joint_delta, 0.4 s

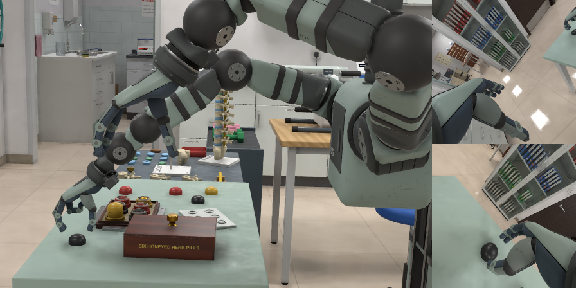R joints 112 -16 5 63 10 -13 12, 675 -66 38, -1 -1 -100, 100 0 -1, 47, tips 12 10 104, 20 69 105, 5 70 105, -8 34 55. L joints 167 61 41 103 74 -15 -54, 468 378 309, 0 0 -100, -100 0 0, 81, tips 13 10 103, 18 -89 104, 3 -89 105, -11 -90 102. Torso joints 675. Base. Camera 330 1215 482, 3 -98 -19, -100 -4 3

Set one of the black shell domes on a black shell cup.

R460511524476530520473486t500506500i500492500m500492500r500500500 L500501500501500501500500 T501 B500500500
